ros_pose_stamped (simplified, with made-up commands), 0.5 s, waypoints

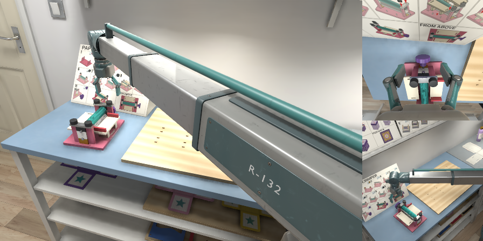R 774 -685 122, 1 -7 -100, -100 -6 0, 80. Base. Camera 279 109 529, 17 -84 -52, -97 -23 5
pose: {position: {x: 0.7742, y: -0.6848, z: 0.1217}, orientation: {x: 0.729, y: -0.684, z: 0.027, w: 0.024}}
gripper: {position: 0.0803}
base: {forward: 0.0000, left: 0.0000, turn_left: 0.000}

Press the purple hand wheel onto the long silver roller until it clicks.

pose: {position: {x: 0.7753, y: -0.6955, z: 0.1788}, orientation: {x: 0.729, y: -0.684, z: 0.027, w: 0.024}}
gripper: {position: 0.0903}
base: {forward: 0.0001, left: 0.0000, turn_left: 0.000}
